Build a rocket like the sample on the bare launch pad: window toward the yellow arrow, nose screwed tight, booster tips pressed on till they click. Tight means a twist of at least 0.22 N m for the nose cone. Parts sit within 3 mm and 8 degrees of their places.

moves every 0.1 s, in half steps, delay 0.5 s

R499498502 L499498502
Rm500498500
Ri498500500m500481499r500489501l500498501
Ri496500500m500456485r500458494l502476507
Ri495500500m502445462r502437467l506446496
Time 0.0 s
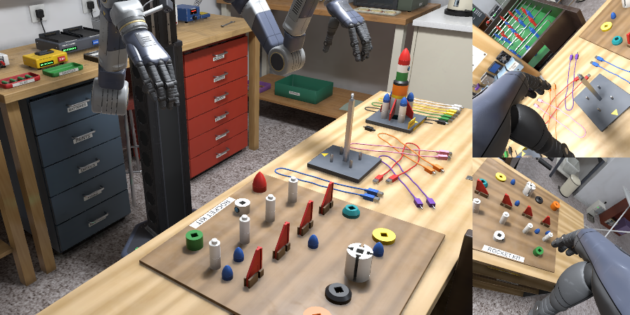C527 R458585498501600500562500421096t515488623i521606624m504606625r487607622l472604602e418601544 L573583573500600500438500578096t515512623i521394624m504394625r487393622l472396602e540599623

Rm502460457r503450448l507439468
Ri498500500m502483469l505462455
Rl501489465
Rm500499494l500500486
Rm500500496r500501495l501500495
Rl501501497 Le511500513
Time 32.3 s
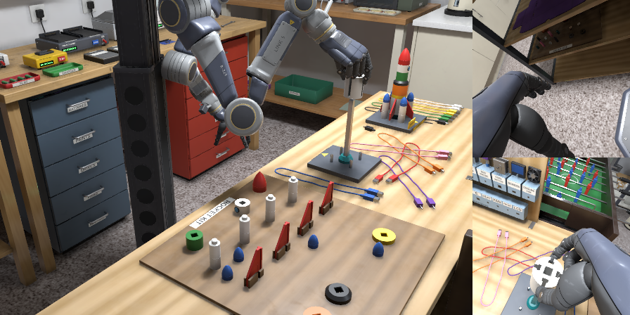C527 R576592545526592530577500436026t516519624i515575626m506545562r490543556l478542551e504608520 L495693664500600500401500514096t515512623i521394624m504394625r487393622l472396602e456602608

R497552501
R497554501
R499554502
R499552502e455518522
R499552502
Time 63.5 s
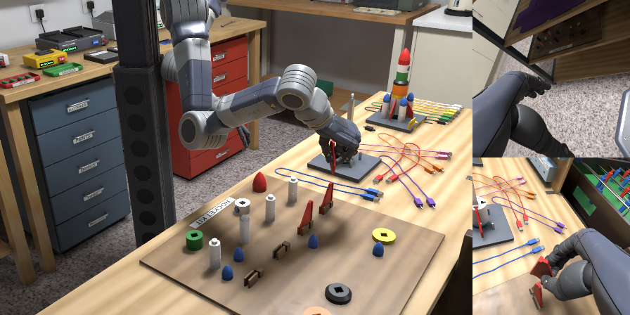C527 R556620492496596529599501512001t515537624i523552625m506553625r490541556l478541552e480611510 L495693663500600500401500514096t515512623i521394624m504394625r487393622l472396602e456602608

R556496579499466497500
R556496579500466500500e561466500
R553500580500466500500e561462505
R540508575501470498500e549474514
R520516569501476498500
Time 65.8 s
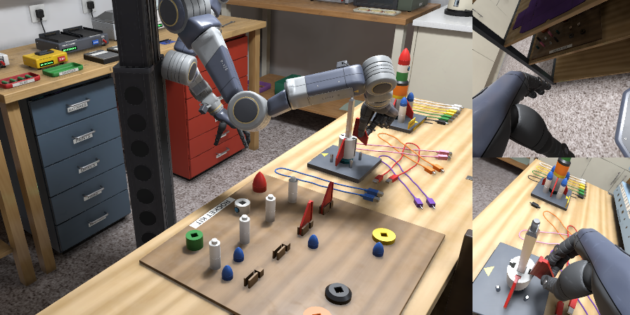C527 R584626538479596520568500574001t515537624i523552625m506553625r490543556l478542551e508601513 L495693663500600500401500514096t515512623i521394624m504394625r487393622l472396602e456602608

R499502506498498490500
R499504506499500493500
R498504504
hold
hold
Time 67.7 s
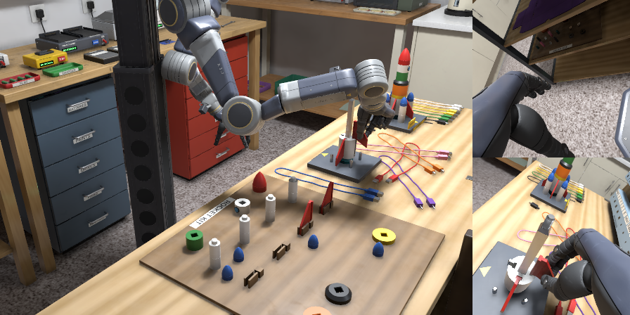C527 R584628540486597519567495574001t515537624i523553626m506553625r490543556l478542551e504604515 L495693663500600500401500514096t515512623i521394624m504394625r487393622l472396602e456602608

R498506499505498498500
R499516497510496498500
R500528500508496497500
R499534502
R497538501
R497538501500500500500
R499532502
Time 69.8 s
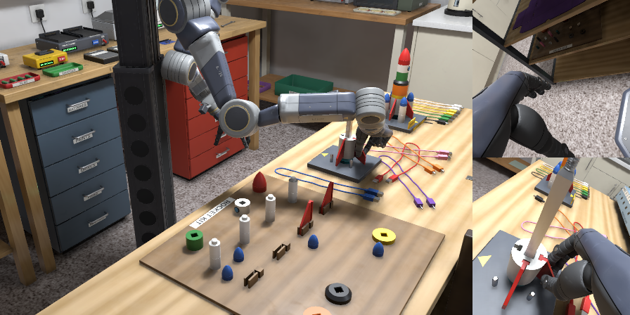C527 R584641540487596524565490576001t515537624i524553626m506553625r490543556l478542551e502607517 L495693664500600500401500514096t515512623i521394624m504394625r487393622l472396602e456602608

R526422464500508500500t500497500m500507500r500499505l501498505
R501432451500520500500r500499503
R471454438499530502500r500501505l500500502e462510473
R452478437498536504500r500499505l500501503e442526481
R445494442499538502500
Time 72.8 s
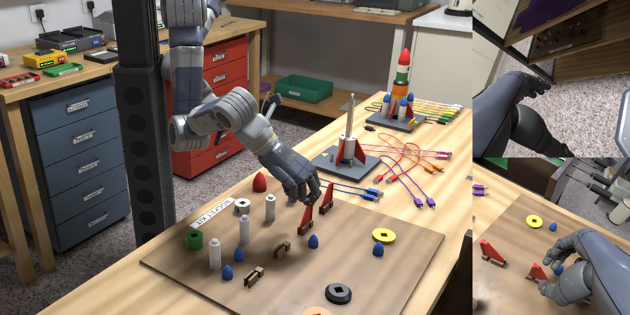C527 R533631467518596523580500440022t515528624i524565626m506565625r490540566l479539560e470620527 L495693663500600500401500514096t515512623i521394624m504394625r487393622l472396602e456602608

R501498503
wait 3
R509512496
R516528490
R513544493
R504552497500502500500
R500546500
R499532502
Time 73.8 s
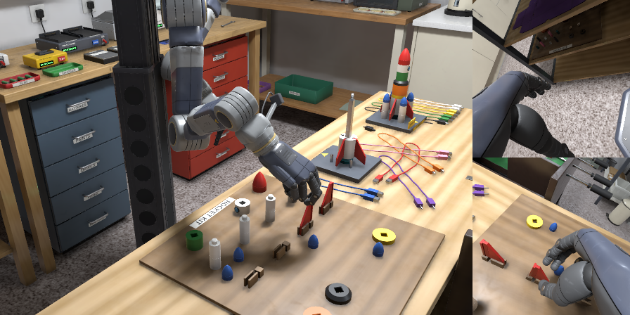C527 R534632467518596523580500440022t515528624i524565626m506565625r490540566l479539560e470620527 L495693663500600500401500514096t515512623i521394624m504394625r487393622l472396602e456602608

R499516502
hold
hold
hold
hold
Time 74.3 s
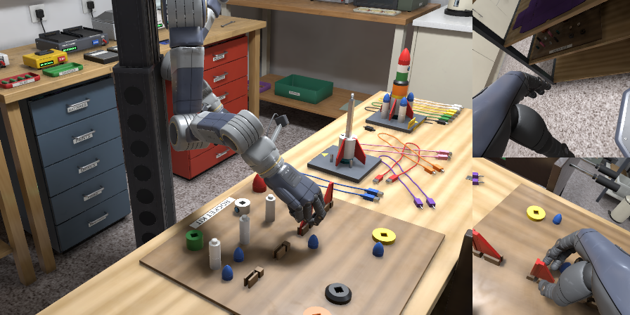C527 R536644465518596524580500440022t515528624i524565626m506565625r490540566l479539560e470621530 L495693663500600500401500514096t515512623i521394624m504394625r487393622l472396602e456602608

Rt500504500i500494500m500495500
R499498502500498500500
Rt500504500i500494500m500495500
R499498502500500500500t500504500i500493499m500494499
Ri500494500m500495500
Rt500504500i500494500m500495500
Rt500504500i500495500m500495500
R496494503t500504500i500497499m500495500
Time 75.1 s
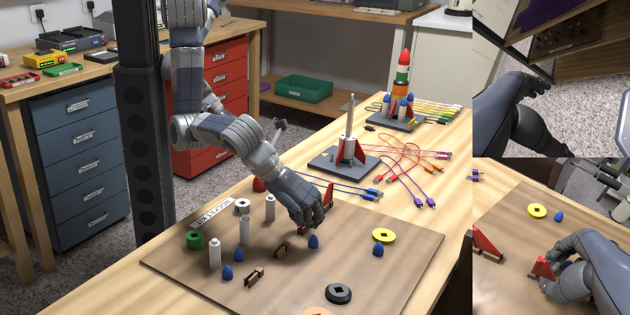C527 R536644465517596524580500440014t515532624i524560626m506561626r490540566l479539560e470621530 L495693663500600500401500514096t515512623i521394624m504394625r487393622l472396602e456602608

R496480503t500502499i499497499m500498499
R498462504t500506498i498495498m499496497r500500498l500501498
R498444504500494500500t501509497i498493498m499496497r500500497l501500497
R495438504500486500500i499495498r500500497l501501497
R494446503500474500500t501510497i499494498m500496498r500500497l501501497
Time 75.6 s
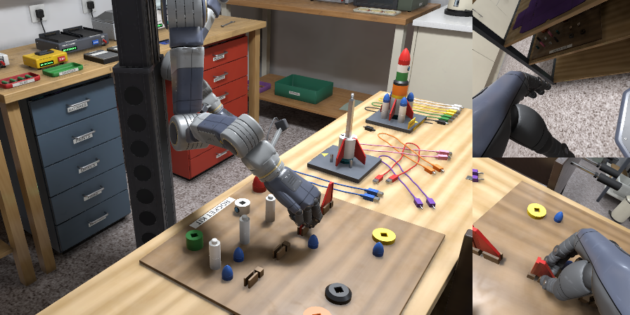C527 R536644465518596524580500440003t515536625i524553626m507555626r490540566l479539560e470621530 L495693663500600500401500514096t515512623i521394624m504394625r487393622l472396602e456602608

R493460505500466500500r500500497
R493468505500462500500r500500497l500500498e497480453
R492474507500462500500r500500497l500500498
R492478507500462500500
R492480507501462498500r500501497l500501498
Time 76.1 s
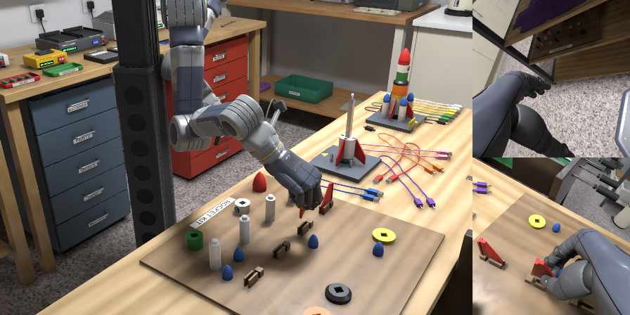C527 R536632466516596525584500446001t515537624i524552626m506554625r490540563l479540557e471620525 L495693663500600500401500514096t515512623i521394624m504394625r487393622l472396602e456602608

R494480508501462498500
R494482508500462500500
R492482507500462500500t502510497r499501499l500501498
R491482509500462500500
R493482510500462500500e501472464
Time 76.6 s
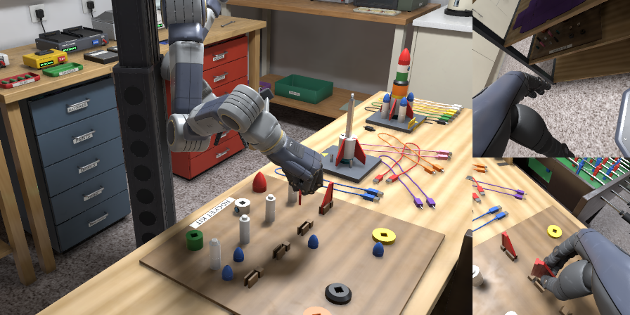C527 R534625467506596528598500479001t515537624i524552626m506554625r490540559l479540554e471614514 L495693663500600500401500514096t515512623i521394624m504394625r487393622l472396602e456602608

R494482508500462500500r500501499e489468460
R492482507500462500500e484464458
R492484507500464500500e483462459
R491484509502464501500e487462464
R491484509502466501500e494464468
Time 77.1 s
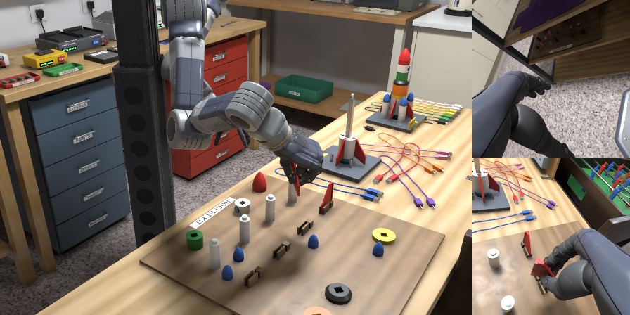C527 R531620469495596528598500518001t515537624i524552626m506554625r490542557l478542551e472607503 L495693663500600500401500514096t515512623i521394624m504394625r487393622l472396602e456602608

R495486506500474500500e497472476
R495490504500482500500e499480484
R498494504501490498500e499488493
R498496504
hold
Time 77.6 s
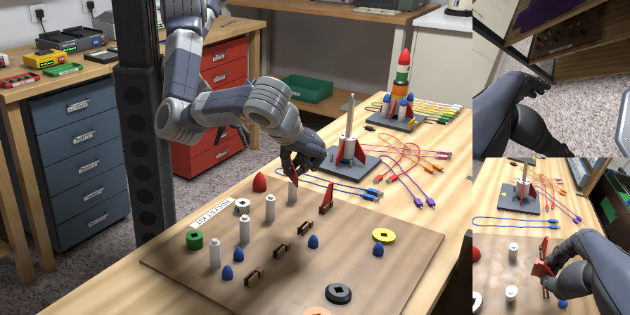C527 R529617471486596526588500548001t515537624i524552626m506554625r490543556l478542551e469599494 L495693663500600500401500514096t515512623i521394624m504394625r487393622l472396602e456602608

hold
hold
R499496502 L499498502
R499488502e500490500 L499490502e500490500
R499476502e500478500 L497480501e500478500
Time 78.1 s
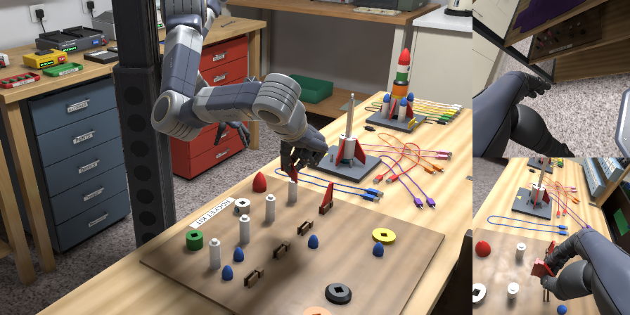C527 R529615471483596524581500558001t515537624i524552626m506554625r490543556l478542551e468594490 L495693663500600500401500514096t515512623i521394624m504394625r487393622l472396602e457602608

R498466504e500468500 L497468501e500466500
R498458504e500460500 L499460502e500460500
R499450502e501454498 L499452502e499454497
R497446501e502452496 L499446502e497452496
R496450503e501456498 L499452502e499454497
R498452504e501456498 L499456502e498456499
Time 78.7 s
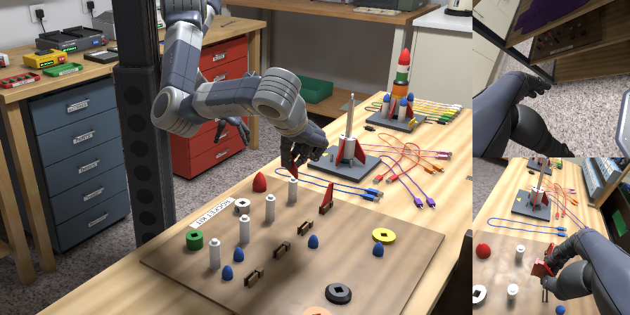C527 R529612471483596524581500558001t515537624i524552626m506554625r490543556l478542551e468592490 L495689663500600500401500514096t515512623i521394624m504394625r487393622l472396602e456599608

R499456502e501456498 L499458502e500458500
R499458502e500458500 L499460502e500458500
R498458504e500458500 L499460502e500458500
R498456504e500458500 L499458502e500458500
R499456502e500458500 L499456502e501458498
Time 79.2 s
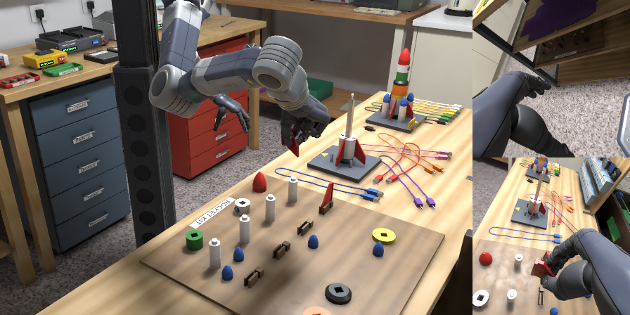C527 R529599471483596524581500558001t515537624i524552626m506554625r490543556l478542551e469580490 L495676663500600500401500514096t515512623i521394624m504394625r487393622l472396602e456587608

R499458502e500460500 L499460502e500460500
R498458504e500460500 L499462502e500460500
R496458503e500460500 L499460502e500460500
R496460503e500460500 L498460504e500460500
R499462502e500460500 L499462502e500460500
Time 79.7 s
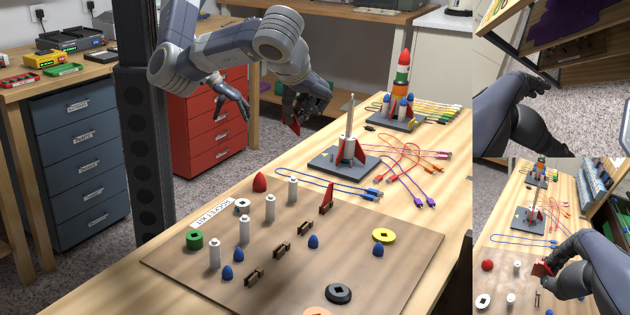C527 R529587471483596524581500558001t515537624i524552626m506554625r490543556l478542551e469568490 L495665663500600500401500514096t515512623i521394624m504394625r487393622l472396602e456576608

R499460502e500460500 L499462502e500460500
R498458504e500460500 L499462502e500460500
R498458504e500460500 L499462502e500460500
R498462504t502511497i498494498m500497499r500501500e500460500 L499464502e500460500
R499468502e499462502 L497470501e503462504
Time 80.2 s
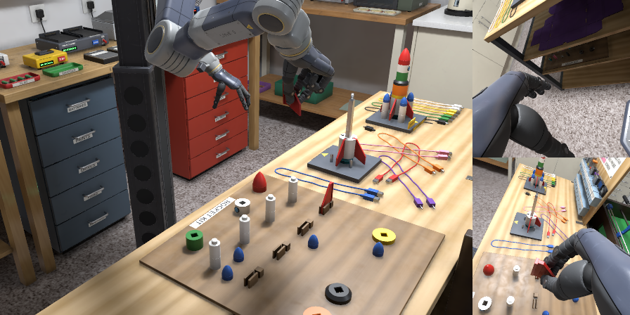C527 R529576471483596524581500558001t515537624i524552626m506554625r490543556l478542551e469558490 L495654663500600500401500514096t515512623i521394624m504394625r487393622l472396602e456565608

R497478501e499472502 L497480501e503472504
L498490504
R498496504
hold
hold
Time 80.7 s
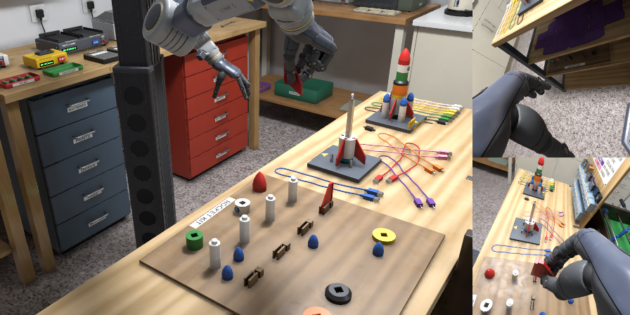C527 R529566471483596524581500558001t515537624i524552626m507554625r490543556l478542551e468547490 L495643663500600500401500514096t515512623i521394624m504394625r487393622l472396602e456554608

hold
B501501503
B505505513
B512512527
B518518541
B522523553
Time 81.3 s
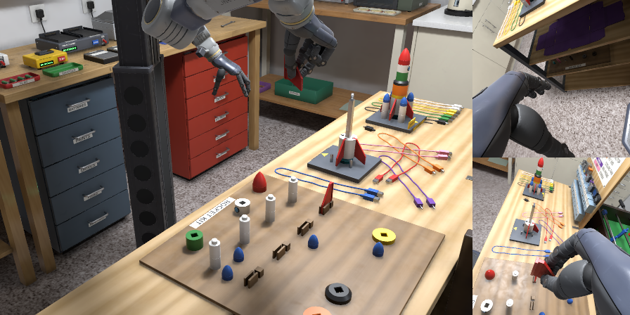C527 R529564471483596524581500558001t515538624i524552626m507554626r490543556l478542551e468543490 L495642663500600500401500514096t515512623i521394624m504394625r487393622l472396602e456551608

B526528563
B528531569
B529532571
B528531571
B527529567
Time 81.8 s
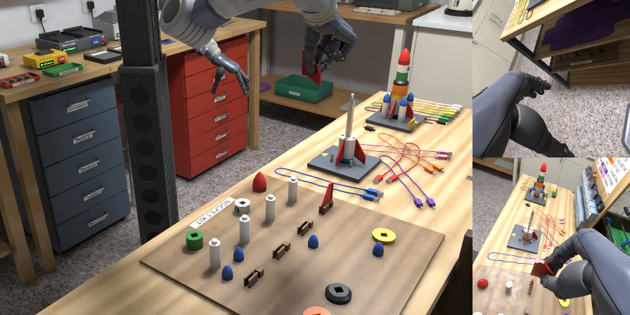C527 R546564483482596523576499566001t515537624i524552626m507554626r490543556l478542551e489544499 L495641672500600500400500504096t515512623i521394624m504394625r487393622l472396602e464551615

B524526559
B520521548
B514515535
B508508520
hold
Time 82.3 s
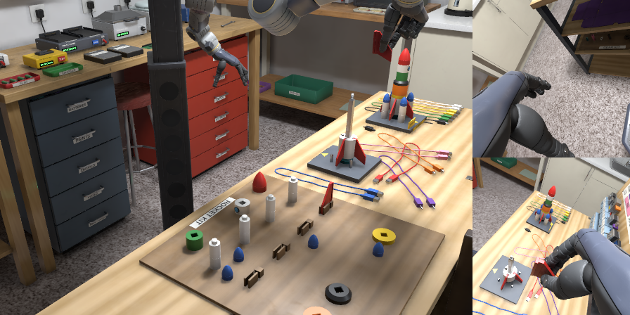C527 R589564523476596517558500582001t515538624i524552626m507554626r490543556l478542551e525543521 L494642694500600500402500481096t515512623i521394624m504394625r487393622l472396602e475551629

hold
hold
hold
L502502505
hold
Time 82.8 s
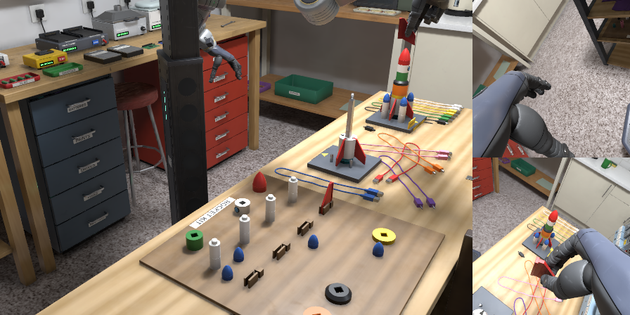C527 R610564555474596513544500590001t515538624i524552626m507554626r490543556l478542551e548543542 L490642708500600500406500465096t515512623i521394624m504394625r487393622l472396602e481551640

hold
hold
hold
R484508505500492500500e491500495
R473518513500484500500e480500490
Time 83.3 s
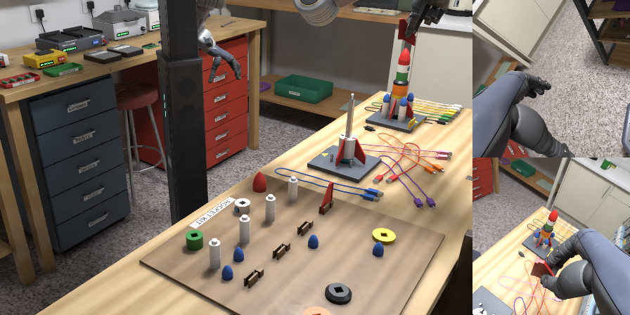C527 R610564553474596513544499590001t515538624i524552626m507554626r490543556l478542551e548543542 L489642707500600500406500465096t515512623i521394624m504394625r487393622l472396602e481551640

R458530521500476500500e469502486
R446538526500468500500e464502486
R441542528500464500500e462502487
R441544526500464500500e464498486
R444544525500464500500e468494483
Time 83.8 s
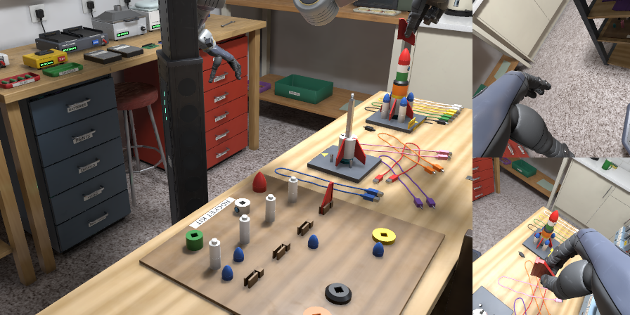C527 R609565554473596513542500591001t515538624i524552626m507554626r490543556l478542551e547543542 L489642707500600500406500465096t515512623i521394624m504394625r487393622l472396602e482551640

R448546522502462501500e475488483
R454548519502462501500t503510497m499495498e484482483
R461550514500464500500e494476481
R471554508500464500500e507472481
R478556502500464500500e521470486
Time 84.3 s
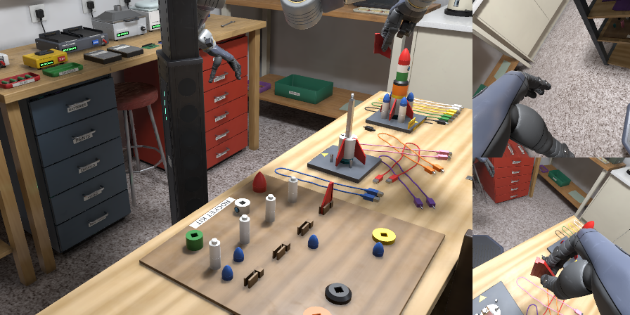C527 R596575560471596504514500599001t515538624i524552626m507554626r490543556l478542551e537544538 L489642707500600500406500465096t515512623i521394624m504394625r487393622l472396602e482551640

R488556498500464500500e531474493
R494558495501464498500e537488503
R500562491501462498500
R506564489500462500500
R507564486500464500500
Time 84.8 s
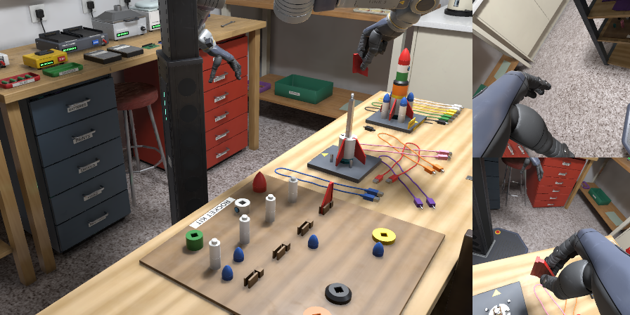C527 R585590564471596494479500598001t516537624i524552626m506554626r490543556l478542551e534539533 L489642707500600500406500465096t515512623i521394624m504394625r487393622l472396602e482551640

R507562483498464499500
R499564479498468499500
R491562475501474498500
R483548473501486498500e505506507
R481532476498494499500
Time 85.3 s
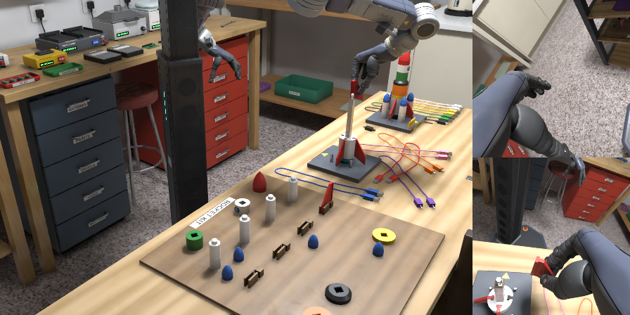C527 R585608561475596484443499582001t516537624i524552626m506554626r490543556l478542551e547537537 L489642707500600500406500465096t515512623i521394624m504394625r487393622l472396602e482551640

R487514486
R495502497t501510496m500496498
hold
hold
hold
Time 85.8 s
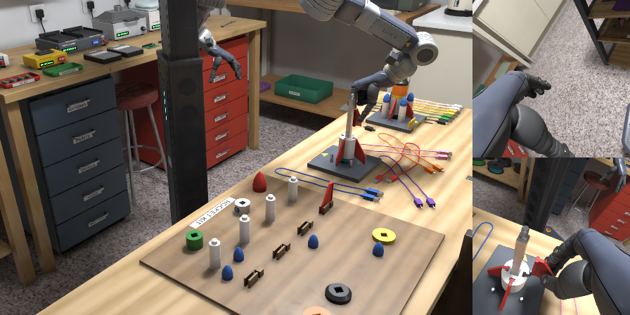C527 R584624555480596479427499568001t516537624i524552626m506554626r490543556l478542551e551540541 L490642707500600500406500465096t515512623i521394624m504394625r487393622l472396602e482551640

hold
R498500504501502503500
R498502504501502507500
R499504506499502511500
R500506504499502511500
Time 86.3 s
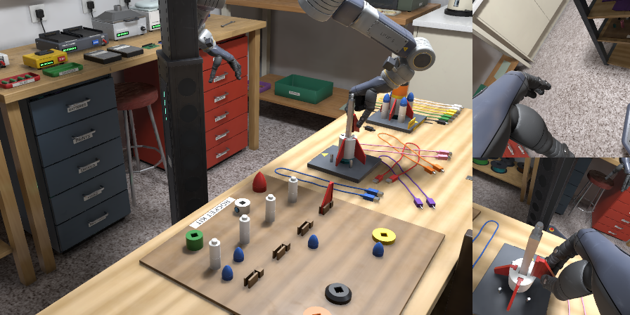C527 R583625553480596478426500567001t515537624i524552626m507554626r490543556l478542551e551540541 L489642707500600500406500465096t515512623i521394624m504394625r487393622l472396602e482551640

R498506504
R497504501501500503500
hold
hold
hold
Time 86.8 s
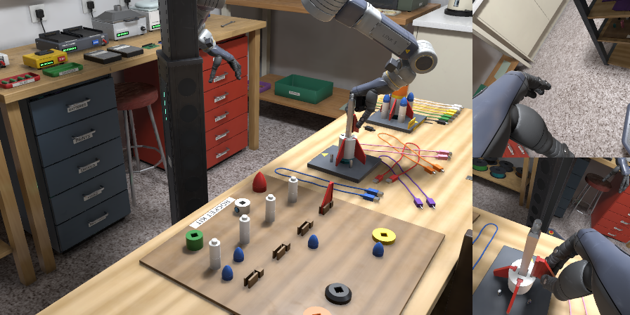C527 R582626554475594479427496568001t515537624i524552626m507554626r490543556l478542551e554540543 L489642707500600500406500465096t515512623i521394624m504394625r487393622l472396602e482551640

hold
hold
R496500503
R496502503
R497504501
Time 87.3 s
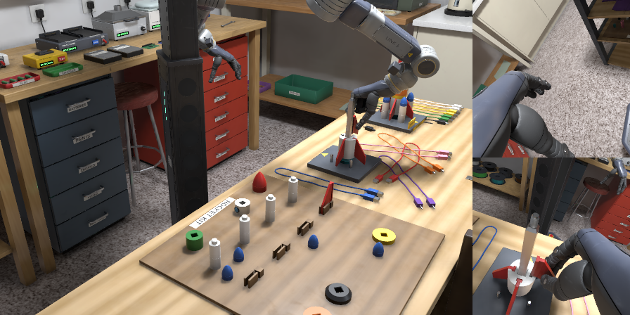C527 R582627554472594479427493569001t515537624i524552626m507554626r490543556l478542551e556541546 L489642707500600500406500465096t515512623i521394624m504394625r487393622l472396602e482551640

R497504501
hold
R497502501
hold
hold
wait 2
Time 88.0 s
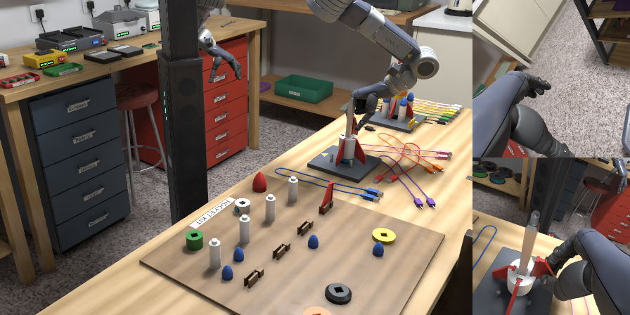C527 R582628554472594479428493569001t515537624i524552626m507554626r490543556l478542551e557542546 L489642707500600500406500465096t515512623i521394624m504394625r487393622l472396602e482551640

hold
R499506502500502500500
R500514500501502503500
R499526502
R499534502
R499538502
R499534502499500497500
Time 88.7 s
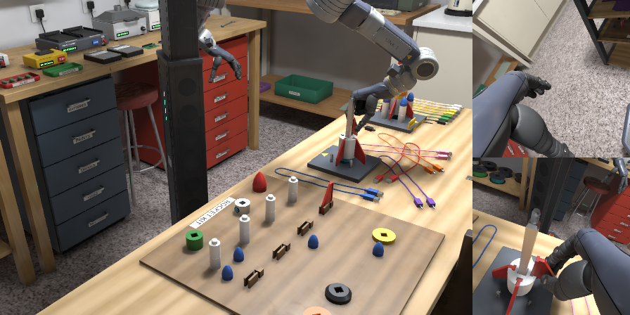C527 R582629554472594479428493569001t515537624i524552626m507554626r490543556l478542551e557542546 L489642707500600500406500465096t515512623i521394624m504394625r487393622l472396602e482551640

R497526501
R497518501
hold
hold
hold
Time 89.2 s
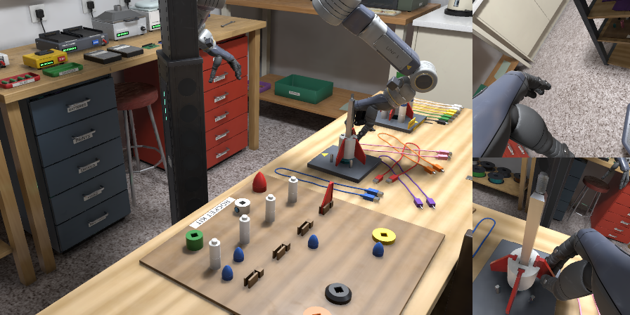C527 R582637554470593480428492569001t516537624i524552626m507554626r490543556l478542551e562545554 L490642707500600500406500465096t515512623i521394624m504394625r487393622l472396602e482551640

hold
hold
Rt501505499i499497499m500498499
R499500502t500499500i500499500m500499500
Rt500499500i500502500m500502500
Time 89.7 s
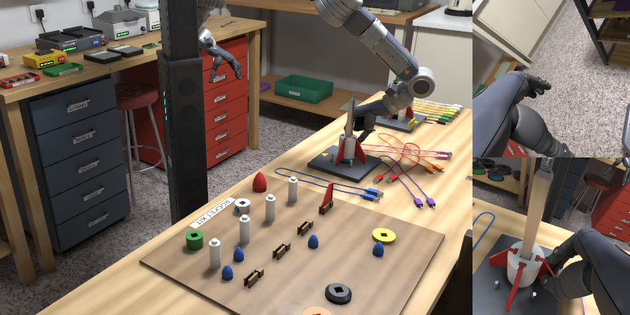C527 R582641554471593480428492569001t516537624i524552626m507554626r490543556l478542551e564547559 L490642707500600500406500465096t515512623i521394624m504394625r487393622l472396602e482551640

R500496504t500498500i500503500m500503500
R507484513t500497500i500506501m500504500
R517468524500502500500t500492500i500513500m500509500r500499502l500499501
R525444534500506500500t500491500i500516499m500509500r500498505l501498505
R531428536500510500500t500495500i500511499r500499504l500499504e498472465
R530438529500522500500t499500500i500503499r500497504l501498504e502476474
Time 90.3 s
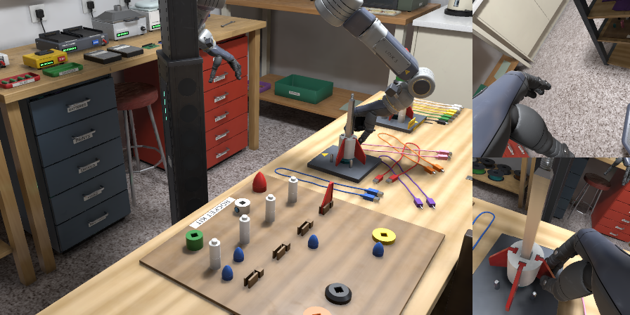C527 R582641554471593480428493569004t516535624i524553626m507555626r490543556l478542551e564547559 L490642707500600500406500465096t515512623i521394624m504394625r487393622l472396602e482551640

R526460523500534500500r500498504l500499504e502486488
R525476517501538498500t500501500l501499504
R523484512499538497500r500500502
R520490508499538497500r500500502
R519492507501538498500l500500501
